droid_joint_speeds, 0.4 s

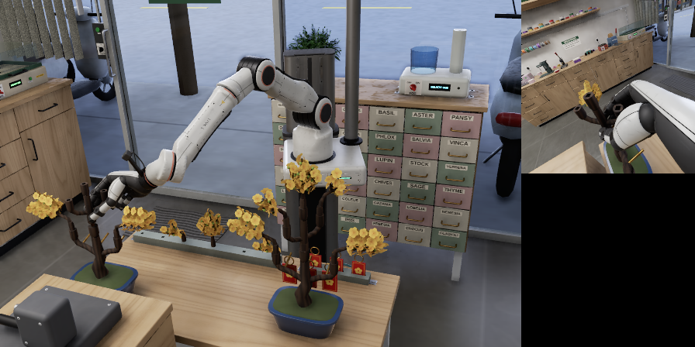R joints 38 49 72 125 -64 12, 581 -665 289, 41 -68 -61, -86 -51 -2, 14, tips 21 47 176, 33 81 177, 9 85 178, -15 60 80, -31 59 72. Torso joints 574. Base. Camera 1921 -73 1033, -90 -6 -43, -4 100 -6

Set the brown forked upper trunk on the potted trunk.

[0.00, 0.03, 0.01, -0.04, 0.01, 0.05, 0.86, -0.005, -0.061, 0.018, 0.001, 0.027, 0.008, 0.001, 0.038, 0.013, 0.000, 0.000, 0.000, 0.000, 0.000, 0.000, 0.000, 0.000, 0.000, 0.000]
